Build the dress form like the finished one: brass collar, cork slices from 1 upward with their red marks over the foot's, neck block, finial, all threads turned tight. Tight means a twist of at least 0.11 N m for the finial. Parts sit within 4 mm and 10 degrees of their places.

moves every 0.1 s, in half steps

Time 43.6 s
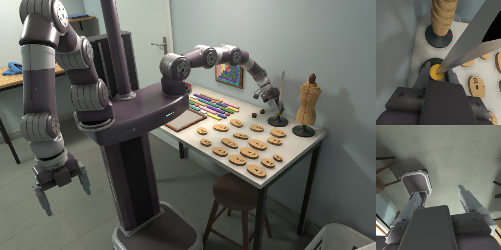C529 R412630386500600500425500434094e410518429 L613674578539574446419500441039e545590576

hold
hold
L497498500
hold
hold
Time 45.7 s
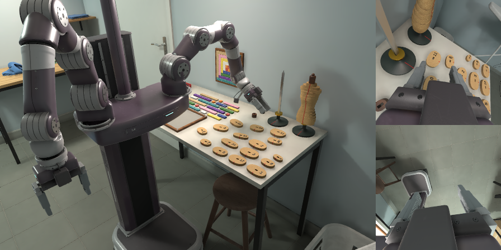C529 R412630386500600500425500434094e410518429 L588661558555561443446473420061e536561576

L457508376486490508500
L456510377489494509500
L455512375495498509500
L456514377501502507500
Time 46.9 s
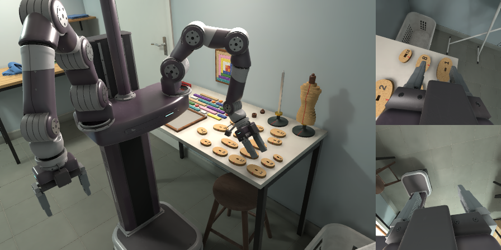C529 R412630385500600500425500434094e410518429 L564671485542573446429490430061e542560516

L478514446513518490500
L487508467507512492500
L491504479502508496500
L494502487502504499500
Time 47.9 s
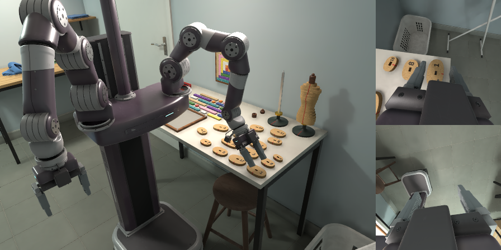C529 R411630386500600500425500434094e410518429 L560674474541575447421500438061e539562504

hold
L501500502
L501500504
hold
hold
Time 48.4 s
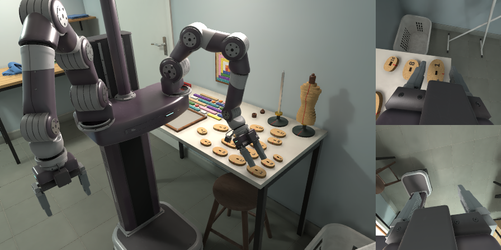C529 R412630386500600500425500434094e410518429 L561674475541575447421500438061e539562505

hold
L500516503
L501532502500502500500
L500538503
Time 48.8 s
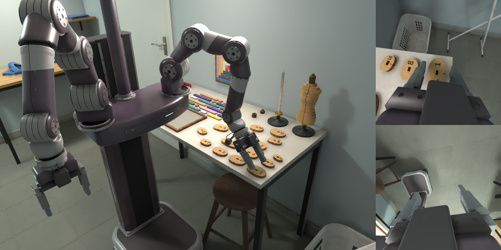C529 R411630386500600500425500434094e410518429 L561679475540575447421499439061e540565504

L500536503
L498528504
L500520503
L500512503
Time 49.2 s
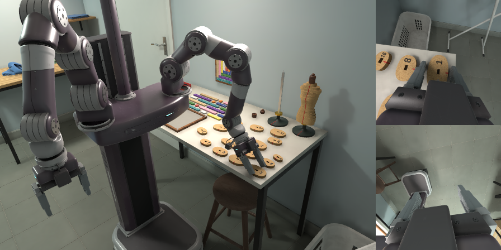C529 R411630386500600500425500434094e410518429 L561685475540575447421499439061e542572504

L498506501
L498502501
hold
hold
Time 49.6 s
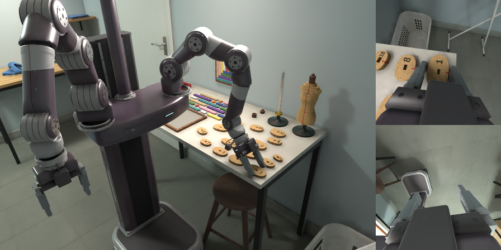C529 R411630386500600500425500434094e410518429 L561686475540575447421500439061e542573504

L498498501500500500481
hold
hold
L501498502
hold
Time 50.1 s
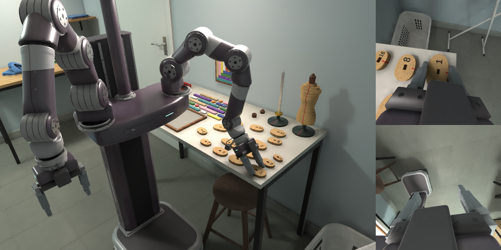C529 R411630386500600500425500434094e410518429 L561686475540575447421500439052e542573504

hold
hold
L498474501
L500446503497498500500
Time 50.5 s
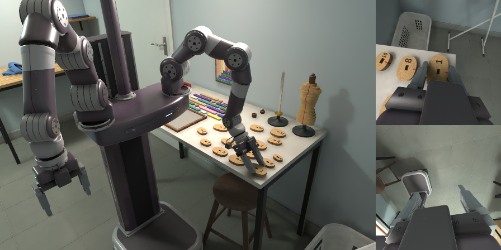C529 R412630386500600500425500434094e410518429 L561684475540575447421500439052e542571504

L508414517493494501500
L520394535487490503500
L536392558477484506500
L548400577468478505500
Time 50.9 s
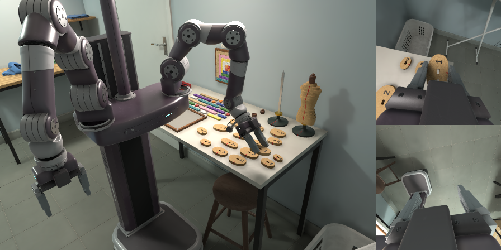C529 R411630386500600500425500434094e410518429 L566661484544569442427490432052e539554515

L557406588467478503500
L559410591470484501500
L558414592475490497500
L557416595479494493500
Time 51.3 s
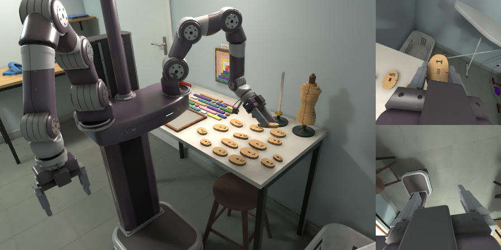C529 R412630386500600500425500434094e410518429 L578643503551556435435476428052e537543537

L557418598485498491500
L556420599491502489500
L554422600496506488500
L552424601500510487500
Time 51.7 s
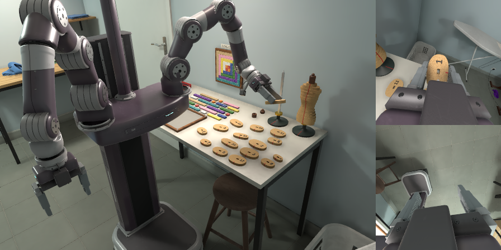C529 R412630386500600500425500434094e410518429 L590626524553548430431477431052e532536551

L552428604507512487500
L552430604513514490500
L550436605518514494500
L548442605522514495500
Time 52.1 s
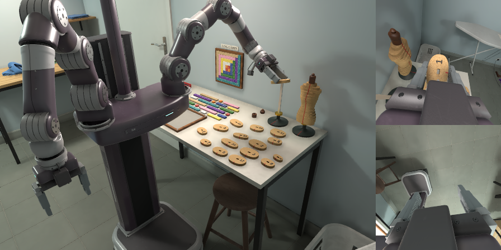C529 R412630386500600500425500434094e410518429 L600612547548553430423488438052e530534560

L546450604524512499500
L546458599526510500500
L544466598528508503500
L542472595528504506500
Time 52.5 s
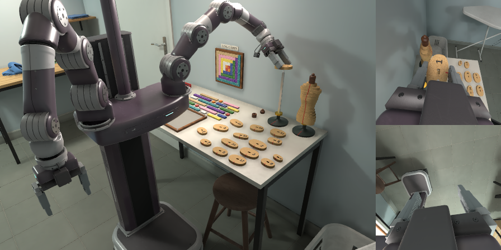C529 R412630386500600500425500434094e410518429 L609604569541567438418498443052e532539567

L530482570521500507500
L519490543514498504500
L510496523508498504500
L504498512
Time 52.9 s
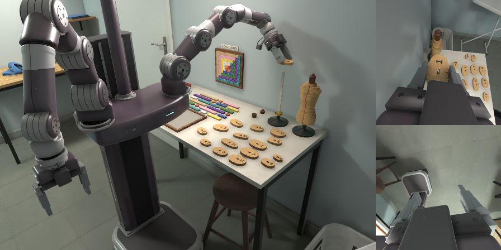C529 R412630386500600500425500434094e410518429 L613603578539573445419499442052e536545570

L501498504503500500500
L500496503
L500496500
hold
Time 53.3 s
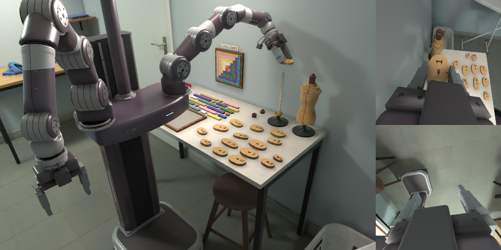C529 R412630386500600500425500434094e410518429 L613603579539574446419500442052e536546570

hold
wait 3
L496498498
hold
L498496497
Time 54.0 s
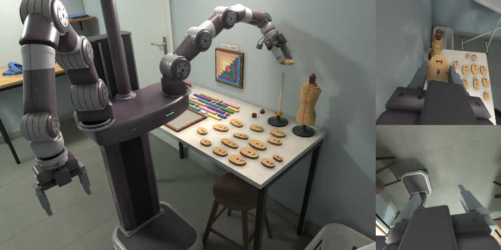C529 R412630386500600500425500434094e410518429 L613603579539574445419500442052e536546570

hold
hold
L497504500
L497510500
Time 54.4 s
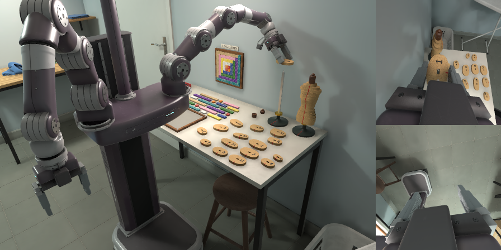C529 R412630386500600500425500434094e410518429 L613604579539574445419500442052e536546570

L498512501
L498512501
L497512500
L497512500
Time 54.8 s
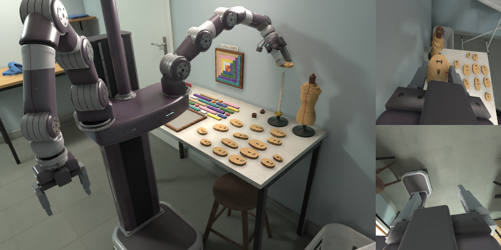C529 R412630386500600500425500434094e410518429 L613607579539574445419500442052e537547571

L497512500
L497512500500498500500
L497512500
L497512500
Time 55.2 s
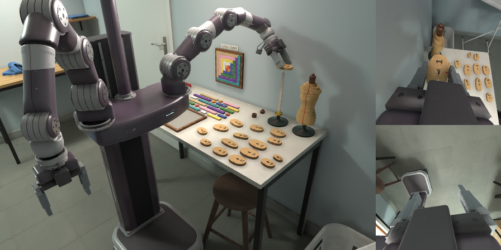C529 R412630386500600500425500434094e410518429 L613609579539574446419500441052e537547571

L497512500
L499512498
L499512498
L499512498
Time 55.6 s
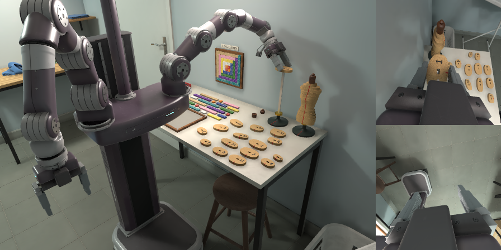C529 R412630386500600500425500434094e410518429 L613612579539574446419500441052e538549571

L497510500
L497510500
L497510500
L497508500
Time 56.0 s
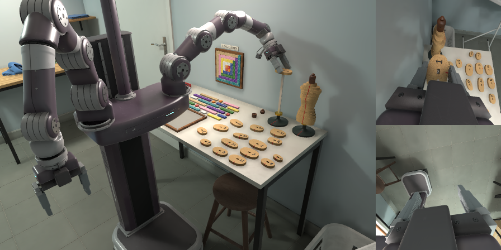C529 R412630386500600500425500434094e410518429 L613616579539574446419500441052e538550572

hold
hold
hold
L499522498
L499548498
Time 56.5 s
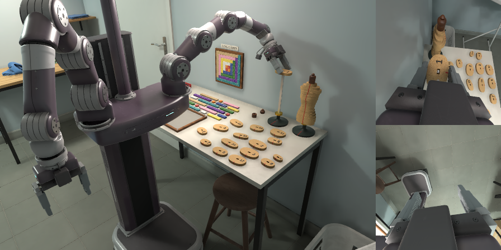C529 R412630386500600500425500434094e410518429 L613618579539574446419500441052e538551572

L499580498
L499600498
L499610498
L500610500
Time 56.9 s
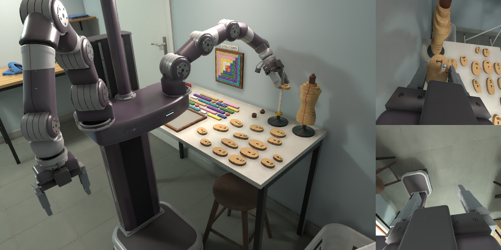C529 R412630386500600500425500434094e410518429 L613635579539574445419499442052e542562574

L499614498
L499612498
L499598498
L500586500
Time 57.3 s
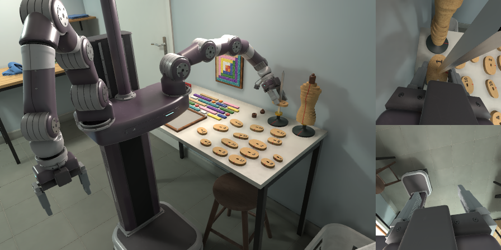C529 R412630386500600500425500434094e410518429 L613661579539574445419499442052e544579576

L500562500
L499540498
L499520498
L499510498
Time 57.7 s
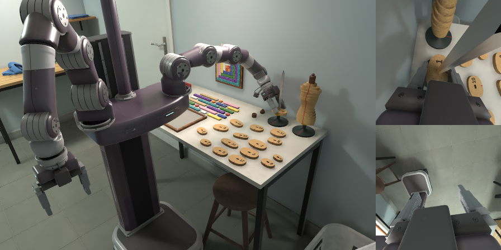C529 R412630386500600500425500434094e410518429 L613671578539574445419499441052e545589576

hold
L500500500
hold
hold
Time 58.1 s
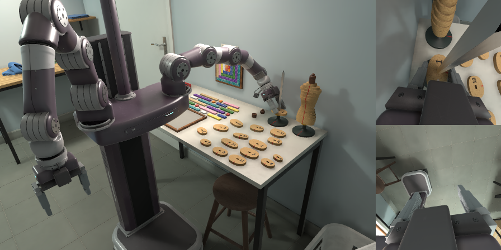C529 R411630386500600500425500434094e410518429 L613672578539574445419499441052e545590576

L499498498
hold
hold
hold
L500498500500500500510
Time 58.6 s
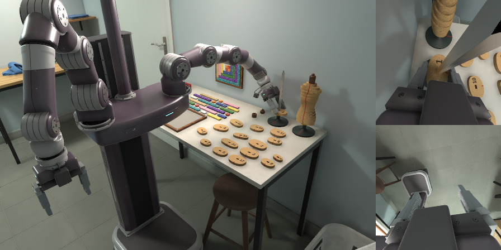C529 R412630386500600500425500434094e410518429 L613671578539574445419500441052e545589576

L500498500500500500509
hold
hold
L494490505
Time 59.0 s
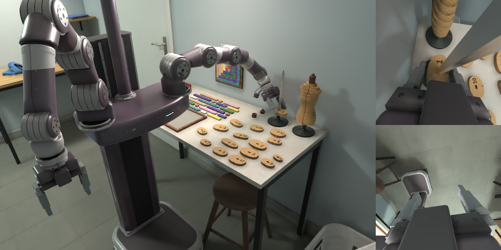C529 R412630386500600500425500434094e410518429 L613672579539574445419499441061e545590576

L485474517
L470456529500498500504
L446442532493492501500
L430444515486484498500
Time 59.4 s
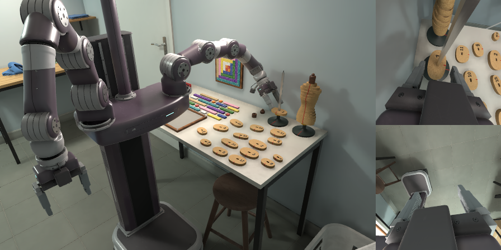C529 R412630386500600500425500434094e410518429 L609666583540574446420499440065e541580580

L423470477482478499500
L425496437482478499500
L436510410489484499500
L445518395494492499500
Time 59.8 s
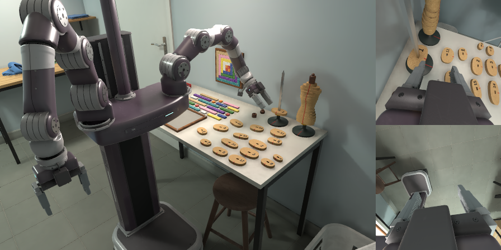C529 R411630386500600500425500434094e410518429 L593661573551566444431493428065e535565579

L448524383
L446530374501502502500
L446532374507506502500
L448532380510512503500
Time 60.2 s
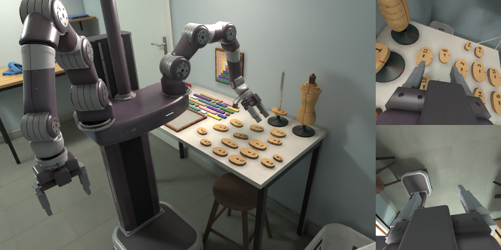C529 R412630386500600500425500434094e410518429 L584666550551566445431493428065e537561568

L451530390512516503500
L459528410512516503500
L470520437510512503500
L480512459507510502500
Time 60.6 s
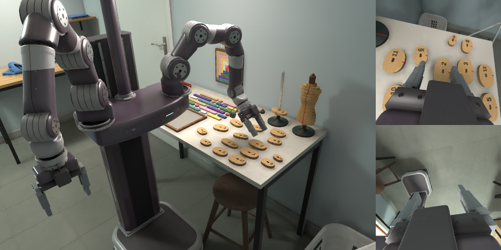C529 R412630386500600500425500434094e410518429 L575673528543573447424498435065e541562555

L486506476
L492504486503504500500
L494502492
L496500495
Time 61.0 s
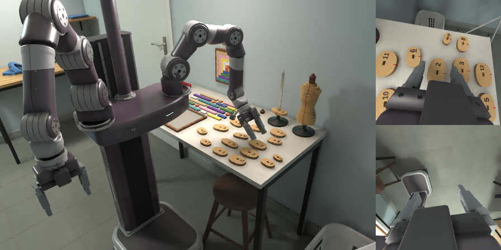C529 R412630386500600500425500434094e410518429 L573674524541574447421500438065e541562552

hold
L500498500
hold
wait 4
L500500503
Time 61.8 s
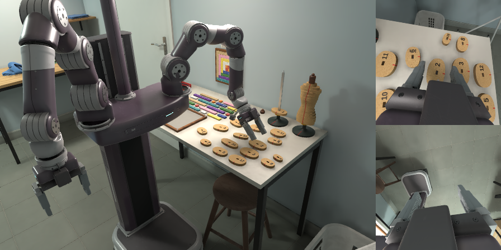C529 R412630386500600500425500434094e410518429 L573674523541574447421500438065e541562551

hold
hold
hold
L499514498500502500500
L499532498
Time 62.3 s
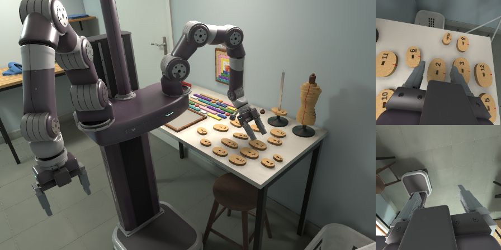C529 R411630386500600500425500434094e410518429 L573676524541574447421499439065e542564552

L500538500500502500500
L501536502
L500528500
L497520500
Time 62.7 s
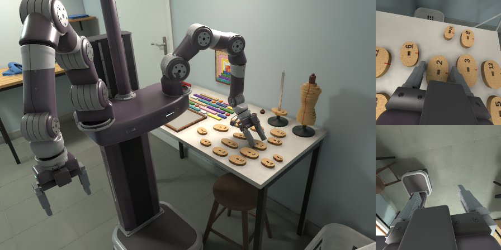C529 R412630386500600500425500434094e410518429 L573684524540574446420499439065e544571552

L497512500
L498506501
hold
L498500501
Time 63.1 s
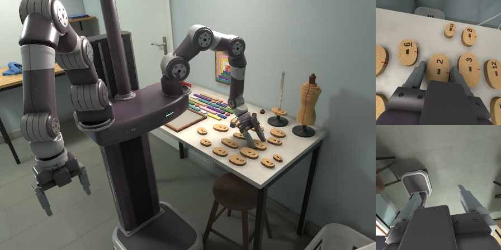C529 R412630386500600500425500434094e410518429 L573686523540574447420499439065e544573553

L498500501502500499481
hold
hold
hold
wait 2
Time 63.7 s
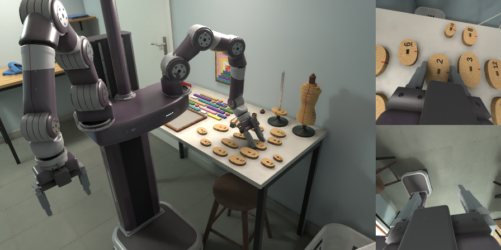C529 R412630386500600500425500434094e410518429 L573686524541575447420500439056e544573552

L499474498
L500446500497500500500
L506412508496498498500
L514390517492498496500
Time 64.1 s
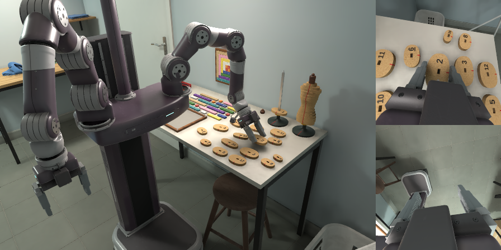C529 R412630386500600500425500434094e410518429 L574676524541574447421500438056e542564552

L528378532488496492500
L540380545484494490500
L551382554483496488500
L552388559486498488500
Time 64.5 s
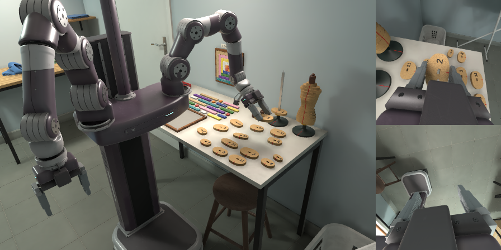C529 R411630386500600500425500434094e410518429 L580653531547567443423499436056e535546557

L551390561488502489500
L551392564491506489500
L551394567494508492500
L550396570499508496500
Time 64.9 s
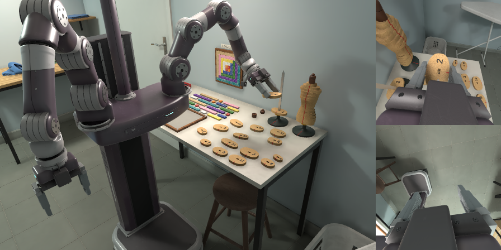C529 R411630386500600500425500434094e410518429 L592628546551558437421501438056e529537561

L550400573504510499500
L550408575507510502500
L550422575511506507500
L550438575513502507500
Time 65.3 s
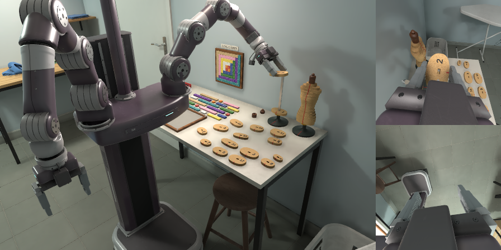C529 R412630386500600500425500434094e410518429 L603609562545563436418501443056e529536565

L550456573516500510500
L545470566514498512500
L534482549510496510500
L521492529507496505500
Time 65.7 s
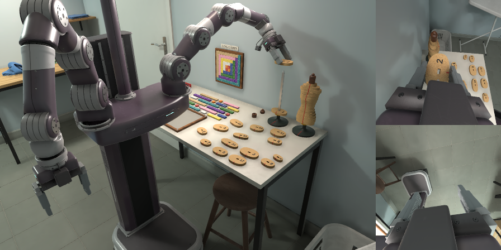C529 R412630386500600500425500434094e410518429 L611603576540572443418500443056e535543570

L510496513504496502500
L505496506503498500500
L501498504
L500498503501500502500
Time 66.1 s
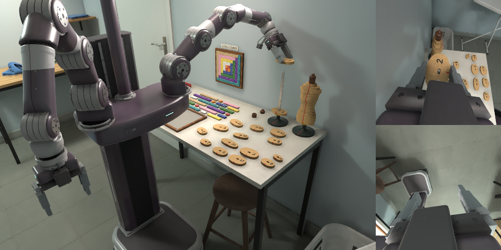C529 R412630386500600500425500434094e410518429 L613602579539574445419500442056e536546570

hold
hold
hold
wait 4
L496504498
